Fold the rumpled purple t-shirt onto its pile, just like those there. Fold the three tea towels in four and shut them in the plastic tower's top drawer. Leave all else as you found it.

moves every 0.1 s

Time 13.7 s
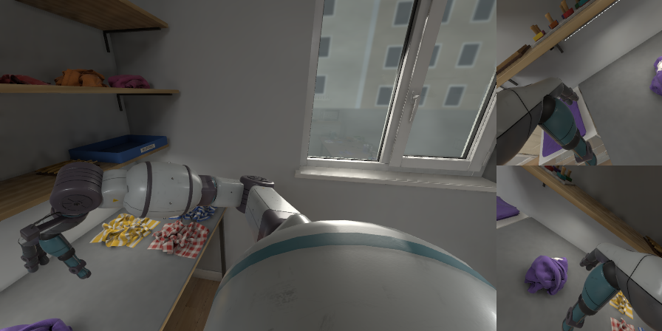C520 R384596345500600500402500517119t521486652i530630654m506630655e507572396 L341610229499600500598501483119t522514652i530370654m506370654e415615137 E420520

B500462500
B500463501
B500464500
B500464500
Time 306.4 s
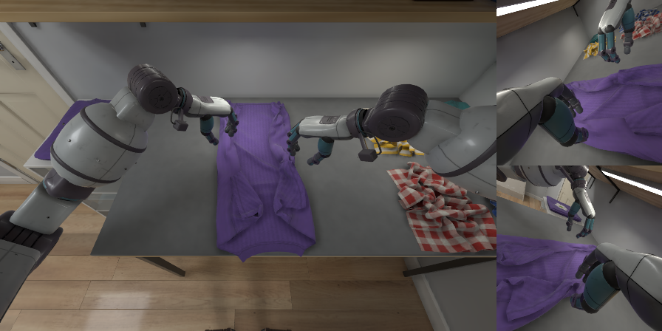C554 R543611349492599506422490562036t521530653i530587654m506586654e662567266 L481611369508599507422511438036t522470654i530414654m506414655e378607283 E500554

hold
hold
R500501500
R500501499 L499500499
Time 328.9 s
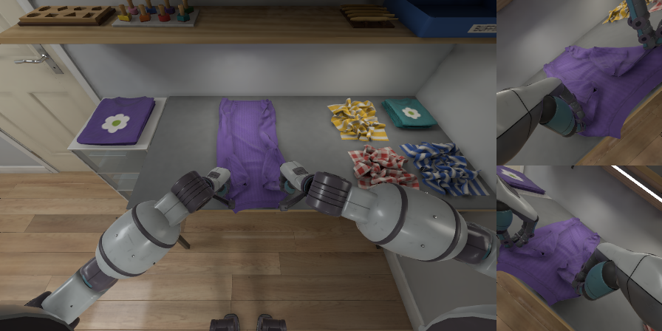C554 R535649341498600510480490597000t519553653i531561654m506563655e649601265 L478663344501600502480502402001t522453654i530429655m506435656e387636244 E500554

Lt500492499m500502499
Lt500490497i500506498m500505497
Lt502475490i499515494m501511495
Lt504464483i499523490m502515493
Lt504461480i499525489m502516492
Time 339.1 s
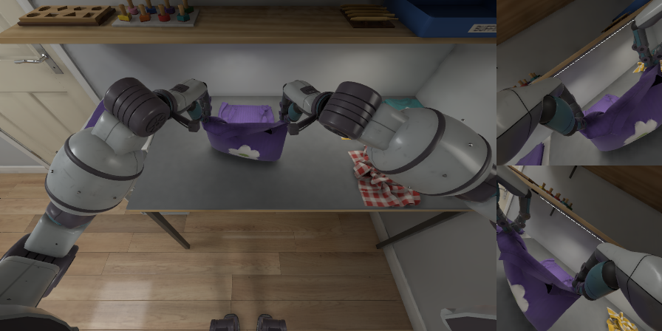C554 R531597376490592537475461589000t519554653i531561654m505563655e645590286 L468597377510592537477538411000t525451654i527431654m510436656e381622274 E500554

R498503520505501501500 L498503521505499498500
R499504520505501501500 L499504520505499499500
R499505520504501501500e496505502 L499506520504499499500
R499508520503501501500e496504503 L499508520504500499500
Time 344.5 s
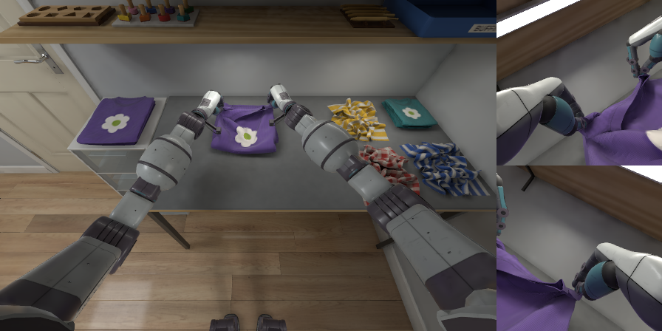C554 R530646460482574565481433571000t519554653i531561654m506563655e599616305 L468645449517574566482568429000t525451654i527430654m510436656e411631288 E500554

R500507510 L500507507
R500502503
R500499499501500500500
hold
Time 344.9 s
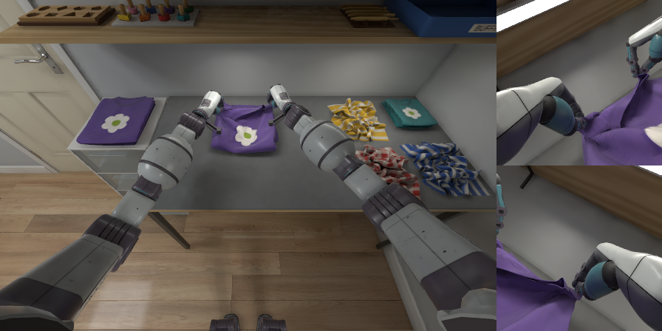C554 R530647462483573566482432571000t519554652i531561654m505563655e596617306 L468646450517573566482568429000t525451654i527430654m510436656e412631289 E500554

hold
hold
hold
hold
hold
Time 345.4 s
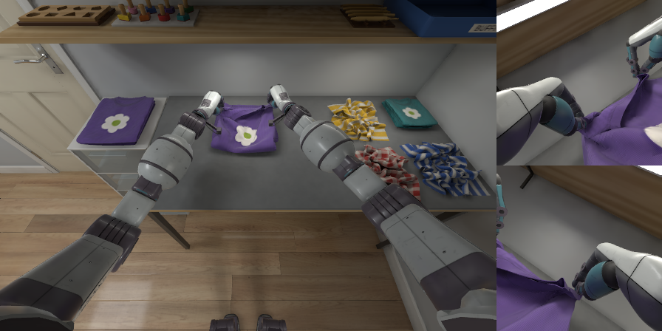C554 R530647462483573566482432571000t519554652i531561654m505563655e596617305 L468646450517573566482568429000t525451654i527430654m510436656e412631289 E500554

R500504503 L500503503
R499507507499500500500 L500507507
R499509509498500499500 L500510509499500500500
R500508509 L500509509
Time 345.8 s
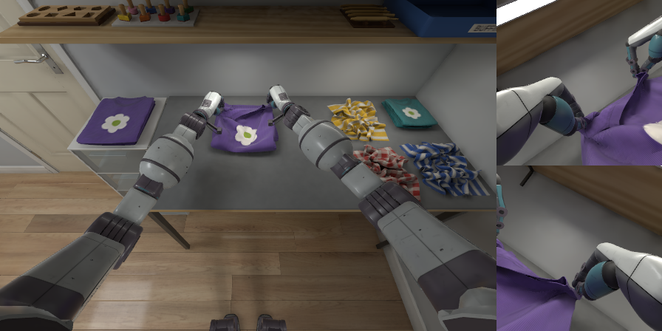C554 R530649464483574565481433572000t519554652i531561654m505563655e594616308 L467648452517574565482567428000t525451654i527430654m510436656e413630291 E500554

R500510507499500500500 L500509507499500501500
R500509507499500500500 L500509507498500501500
R500507508499500499500 L500507508
R500509508498500499500 L500508508499500500500
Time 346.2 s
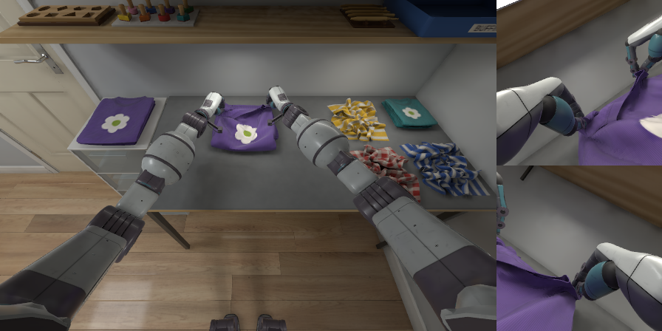C554 R529653467483575564481434572000t519554652i531561654m505563655e591615310 L468651456516575564481566427000t525451654i527430654m510436656e414628295 E500554

R499511507 L500511507
R499508507499500500500 L499508508499499500500
R499504505
R501501502
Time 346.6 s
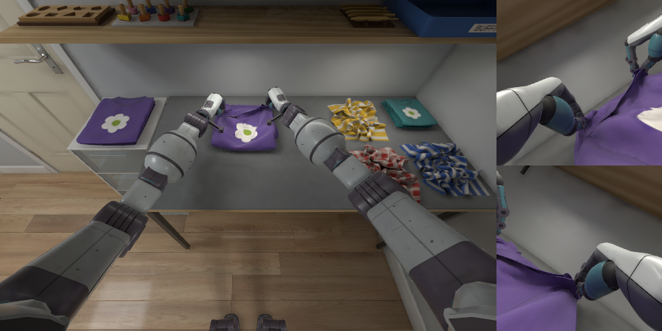C554 R529657470484576563481435574000t519554652i531561654m505563655e587613313 L467655458516576563482565426000t525451654i527430654m510436656e416627297 E500554

L500501500
hold
hold
hold
R500500502t507533484i497477489m501489494 L500500502t502463482i502523490m497514492
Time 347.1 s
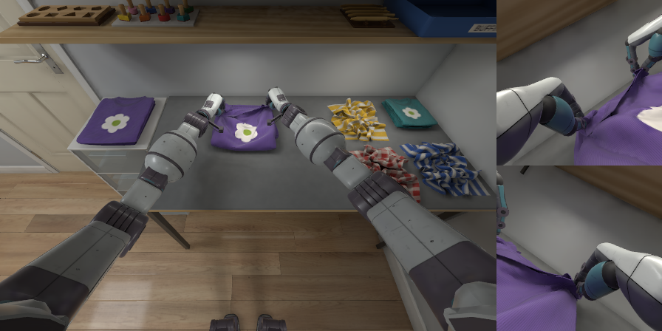C554 R529657470484576563481435574000t519554652i531561654m505563655e587614313 L467655458516576563482565426000t525451654i527430654m510436656e416627297 E500554

R500500504t504514493i499494496m501501497 L500500504t499482492i502510495m496502497
Rt503488500i499515501m500518501 Lt497508499i501490500m496485499
Rt502473502i500522501m499528503 Lt495522500i499482500m498476500
Rt502473503i501522501m500520502 Lt496526500i500481500m499477500
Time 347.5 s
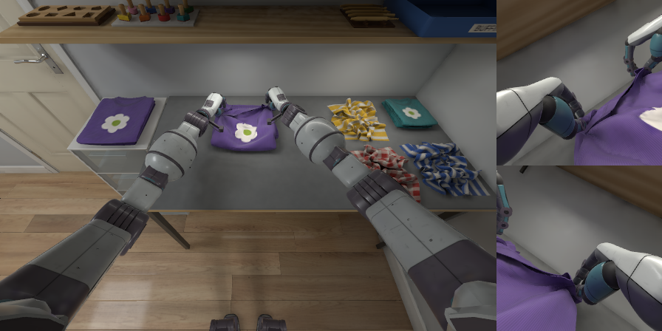C554 R529657471484576563481435574012t521544652i530574655m505579655e587613314 L467655459516576563482565426014t523457653i530422654m506424654e417626298 E500554

Rt500483501i499515500m500509499 Lt498521500i500489500m499487500
Rt500492499 Lt499513499i500497500m500496500
Ri499502499 Lt500509500
Rt500496500 Li500501500
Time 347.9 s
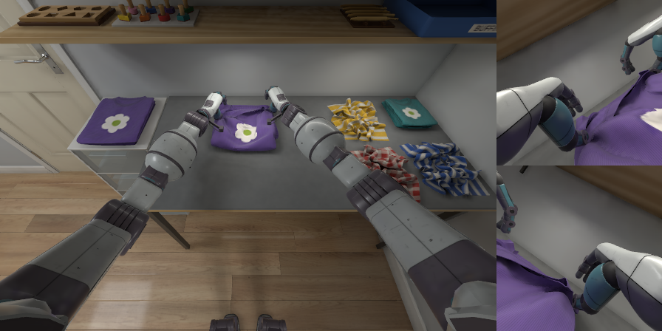C554 R529657471484576563481435574040t521528653i530588655m505588654e587613314 L467655459516576563482565426044t521476652i530411654m506412654e417626298 E500554

Lt500504501
Rt501498500 Lt500502501
Lt500501501
Rt501499500 Lt500500501
hold
Rt500499501 Lt500500501
hold
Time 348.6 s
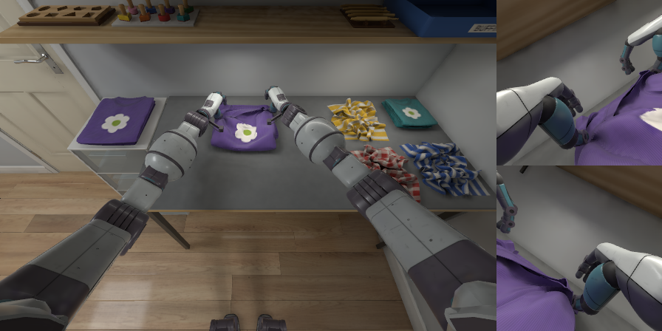C554 R529657471484576563481435574041t522527653i530588654m505588654e587613314 L467655459516576563482565426042t521474653i530411654m506412654e417626298 E500554

R501497502499500500500 L500498502499501501500t500500501
R502492504497500499500 L498492505497501501500
R503487507496500499500t500499500 L496487508496500501500t501500500
R504487506495500499500t499500500 L496487508495500501500
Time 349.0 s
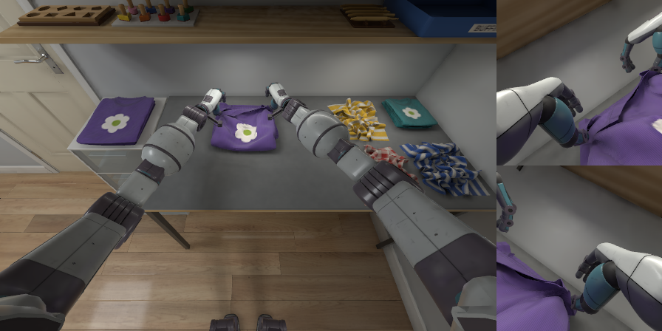C554 R530653473485579560480438576041t522526653i530588654m505588654e590608317 L466652461515579559481561423042t521474654i530411654m506412654e414622301 E500554

R504488505495500499500t500501500 L497488507495500501500t500499499
R505485506495500499500 L496486508496500501500t500499499
R508486501494497498500t500501500 L491487504494502502500
R517489492492494497500 L482489497492506503500
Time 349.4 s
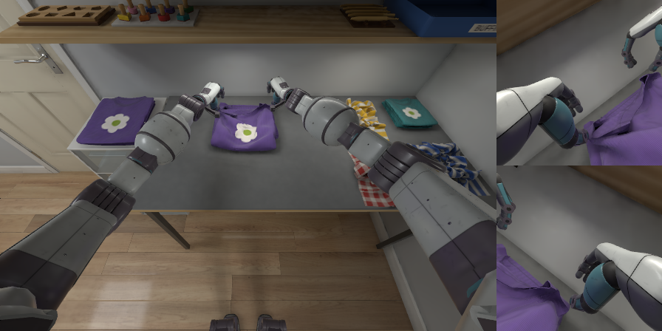C554 R533648473486583553477445580040t521527653i530588654m505588654e596596323 L463646463514584553478554419041t522473653i530411654m506412654e409615307 E500554

R524492484490492496500 L475491491490508503500e451454513
R524495483489492497500 L476494489490508503500
R521496485490492498500 L479494490491508503500
R519497486491493498500 L482496492492508502500
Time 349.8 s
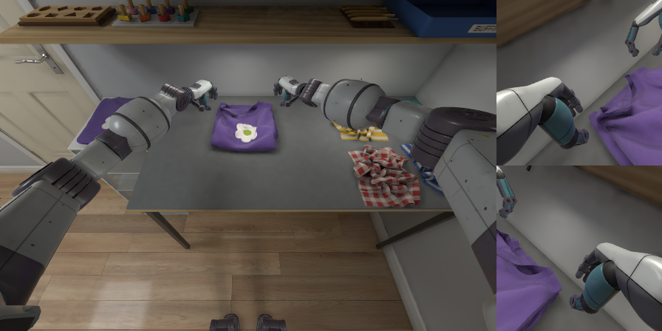C554 R542646467485590541465456583040t521527653i530588654m505588654e610573328 L454644459514590540466543416041t522473653i530412654m506412654e393599311 E500554

R516497488492494497500 L483496494493506502500
R514496490493495498500 L486496494494505501500
R509498491494495499500 L489496495495505501500
R509498491494496498500 L490496496495504501500
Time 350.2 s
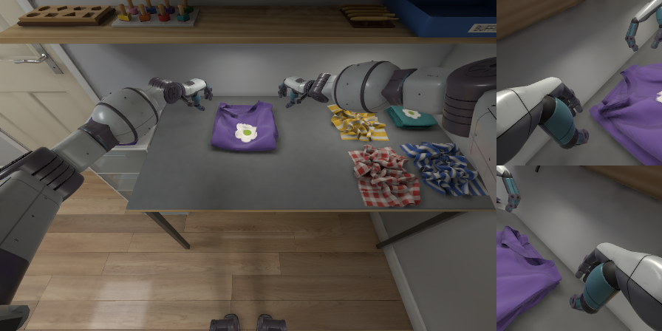C554 R547645463484593532458464584040t521527653i530588654m505588654e610551333 L449643456515593532459536416041t522473653i530412654m506412654e387591312 E500554

R512496493495497498500 L489497496495504502500
R514494494496497498500 L489497496495504502500e494488502
R510496494496497498500e480466509 L492498496496503501500e495491502
R504498496e486480506 L497497498
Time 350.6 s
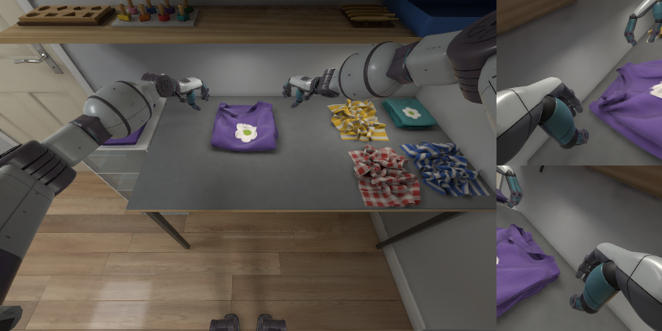C554 R553643460485595527454469583040t521527653i530588654m505588654e604535337 L445642454514595526455530416041t522473653i530412654m506412654e384586313 E500554

R500500498498499499500e492492503
Re497498501
R499500500 L500500501
hold
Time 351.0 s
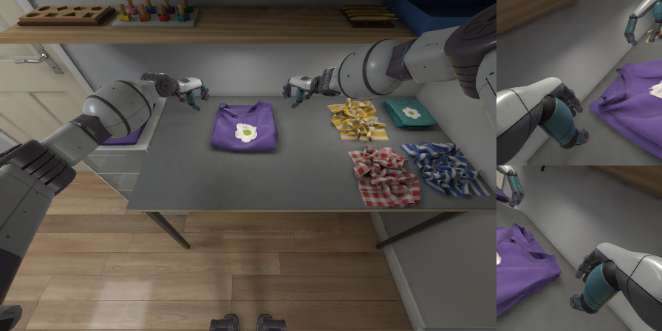C554 R552643460486595526454470584040t521527653i530588654m505588654e602533338 L444642454514596526455529416041t522473653i530412654m506412654e384586313 E500554

hold
Re504504498
Re508507497
hold
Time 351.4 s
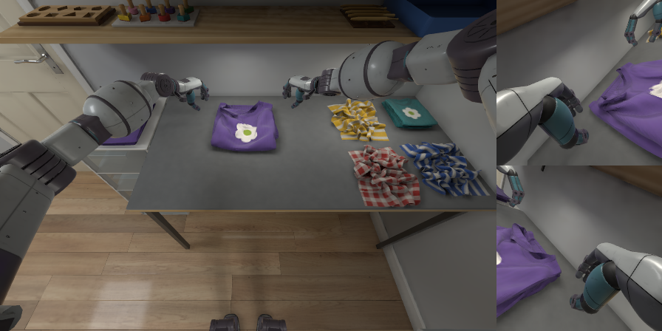C554 R552643460486596526454471584040t521527653i530588654m505588654e604534337 L444642454514596526455529416041t522473653i530412654m506412654e384586313 E500554

Re507507497
hold
Re506507497
hold
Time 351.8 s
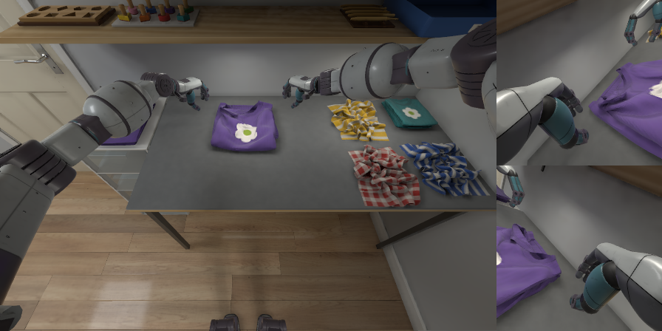C554 R552643460486596526454471584040t521527653i530588654m505588654e606536336 L444642454514596526455529416041t522473653i530412654m506412654e384586313 E500554

Re505506497
hold
R500500500e504505498
Re505506498
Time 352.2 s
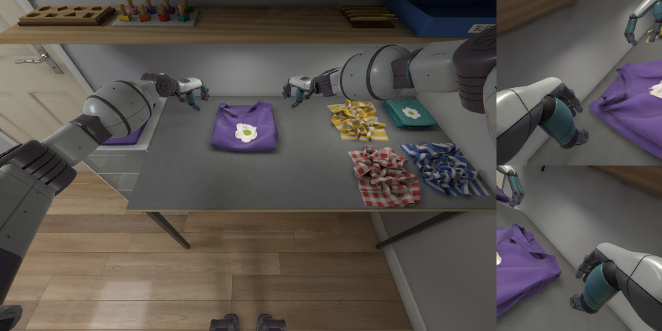C554 R552643460486596526454471584040t521527653i530588654m505588654e607538336 L444642454514596526455529416041t522473653i530412654m506412654e385586313 E500554

hold
Re504504498
hold
Re503506498
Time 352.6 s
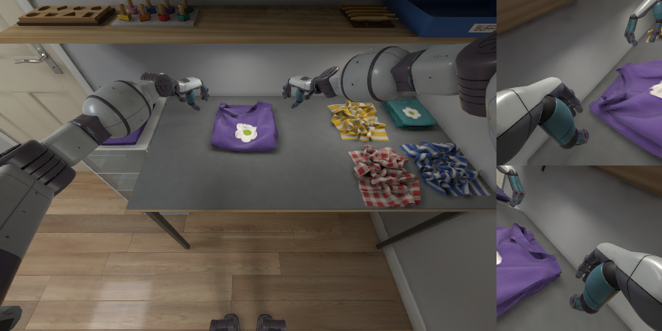C554 R552643460486596526454471584040t521527653i530588654m505588654e609540335 L444642454514596526455529416041t522473653i530412654m506412654e384586313 E500554

hold
Re504505498
hold
Re504507497
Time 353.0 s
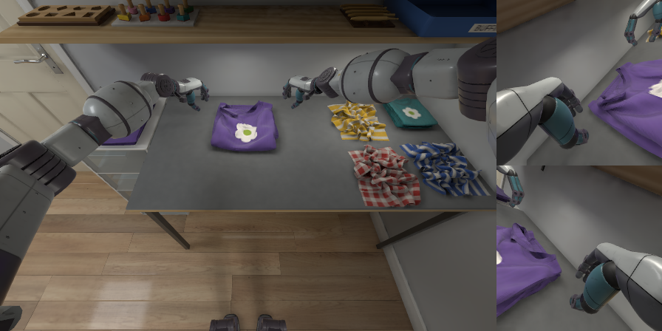C554 R552643459486596526454471584040t521527653i530588654m505588654e610542334 L444642454514596526455529416041t522473653i530412654m506412654e384586313 E500554

hold
Re504507497
hold
R500500500e505508497
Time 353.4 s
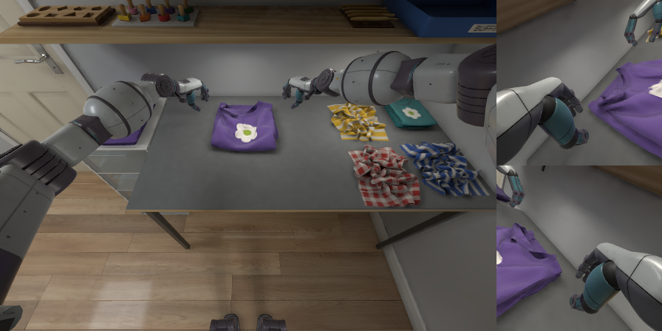C554 R552643460486596526454471584040t521527653i530588654m505588654e611544333 L444642454514596526455529416041t522473653i530412654m506412654e384586313 E500554

Re506509496
Re506512495
Re506513495
Re506514495
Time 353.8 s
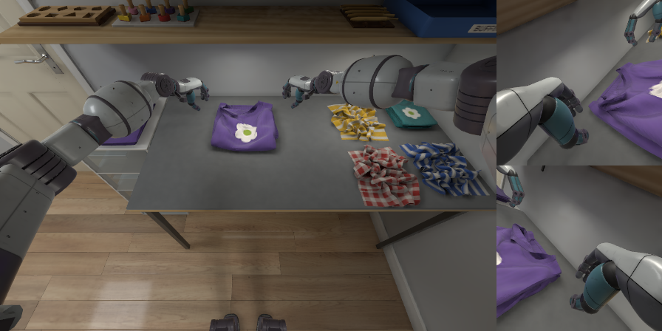C554 R552643460486596526454471584040t521527653i530588654m505588654e614549332 L444642454514596526455530416041t522473653i530412654m506412654e384586314 E500554

hold
hold
hold
hold
hold
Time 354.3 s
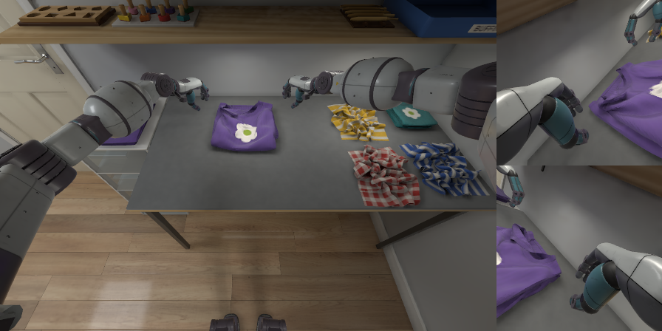C554 R552643460486596526454471584040t521527653i530588654m505588654e615551331 L444642454514596526455529416041t522473653i530412654m506412654e385586314 E500554

L515502499499495501500
L530504498499489501500
L539504498499486501500
L537505498499486501500
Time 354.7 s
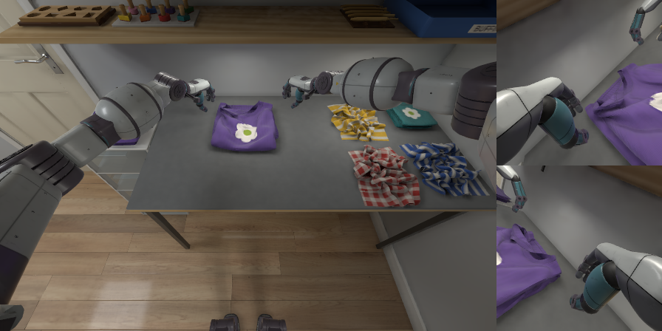C554 R552643460486596526454471584040t521527653i530588654m505588654e615551331 L454644454510596526465528410041t522473653i530412654m506412654e388589315 E500554

L537503499499486501500
L535504499499486501500
L535505499499486501500
L533505499499487501500
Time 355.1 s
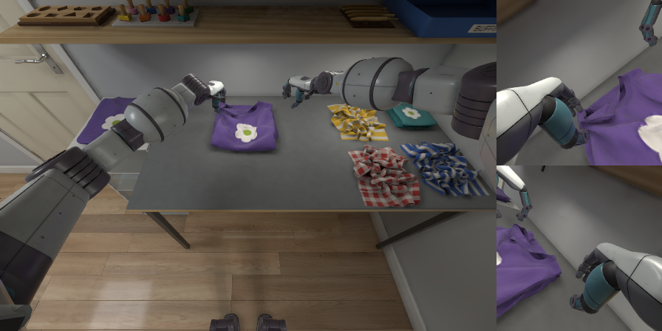C554 R552643460486596526454471584040t521527653i530588654m505588654e615551331 L469645453505597525484526405041t522473653i530412654m506412654e400596317 E500554

L530507499499492501500
L524509499
L519511500
L515512500e511503503
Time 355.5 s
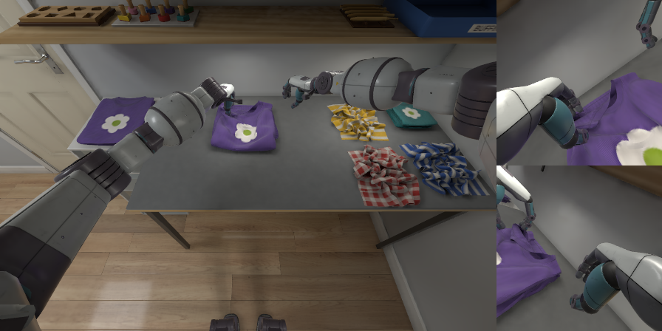C554 R552643460486596526454470584040t521527653i530588654m505588654e614551331 L479649453503597524491525404041t522473653i530412654m506412654e409600319 E500554

L511510500
L505510500
L503510499
L502510499
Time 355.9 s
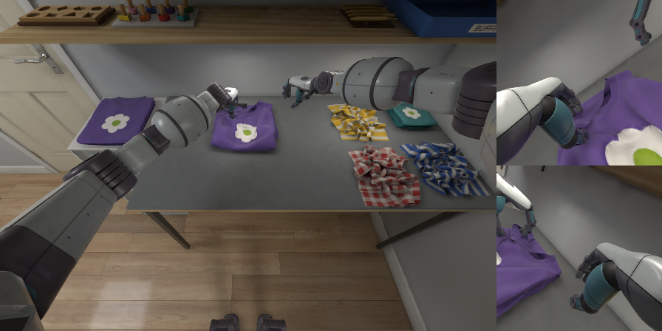C554 R552643460486596526454470584040t521527653i530588654m505588654e615551331 L482653453503597524491525404041t522473653i530412654m506412654e412601320 E500554

L501510500
L500509500
L499506500
Lt500496500i500502500m500501500
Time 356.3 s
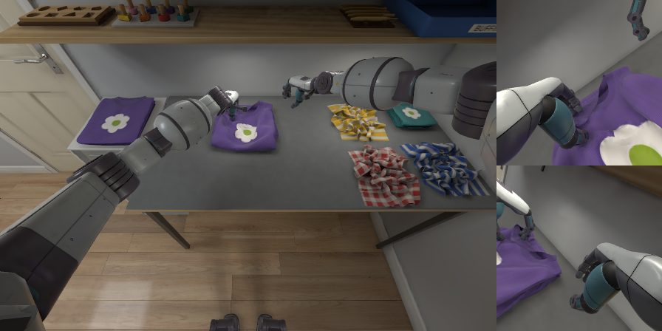C554 R552643460486596526454471584040t521527653i530588654m505588654e615551331 L483657453503597524491525404041t522473653i530412654m506412654e413603319 E500554

Lt500492499i500504499m500502499
Lt500491498i500505499m500503499
Lt500495499
Lt500493499i500505500m500504500
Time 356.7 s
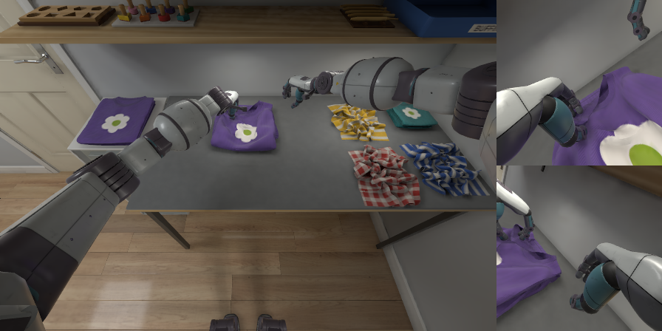C554 R552643460486596526454470584040t521527653i530588654m505588654e615551331 L483657453503597525491525404029t522465652i530416653m506415653e413603319 E500554

L500500501t502482495i500512497m500507498
L500500502t503469489i499520494m500512497
L501500502t503473490i499518494m500511497
L501500502i500512496m500509498
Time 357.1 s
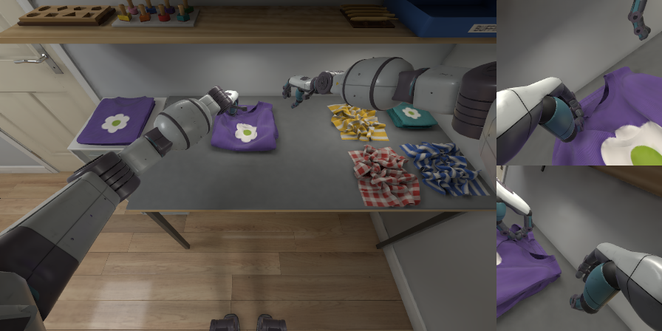C554 R552643460486596526454470584040t521527653i530588654m505588654e615551331 L483657454503597525491525404000t523447647i529428651m506426651e414603319 E500554

L500500502t502483493i500515495m500506499
L500500502t502482492i500517495m500506499
L500500502t502481492i499518494m500506499
L500500502t502479491i500519493m500506499
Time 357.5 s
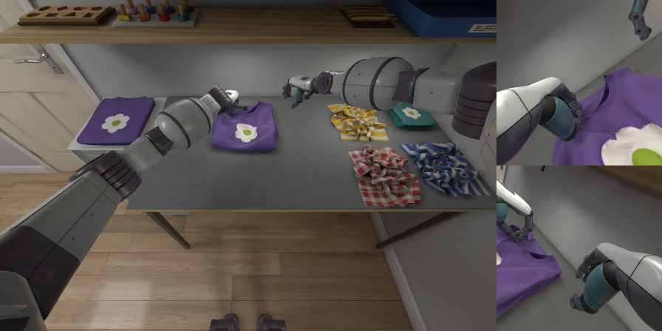C554 R552643460486596526454470584040t521527653i530588654m505588654e615551331 L483657455503597525491525404000t523446648i529428652m506431651e415602320 E500554

L500500502t503478490i500520492m500506498
L500500502t503477490i500521492m501507498
L501500502i498521492
L501500502t503476489i498521492m501507498
